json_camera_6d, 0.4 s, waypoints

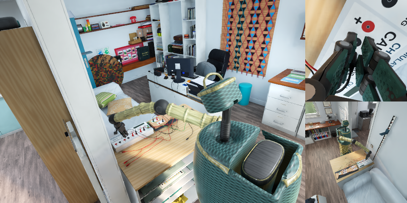R -259 313 1622, 33 70 63, -74 -23 63, 11. Base. Camera 1954, -13 -87 -48
{"arm": {"position": [-0.259, 0.313, 1.622], "rotation": [-0.585, 0.679, -0.443, -0.741, -0.226, 0.633], "gripper": 0.011}, "base": [0.000, 0.000, 0.000]}

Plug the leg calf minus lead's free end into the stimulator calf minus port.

{"arm": {"position": [-0.257, 0.326, 1.631], "rotation": [-0.590, 0.669, -0.453, -0.741, -0.226, 0.632], "gripper": 0.000}, "base": [0.000, 0.000, 0.000]}
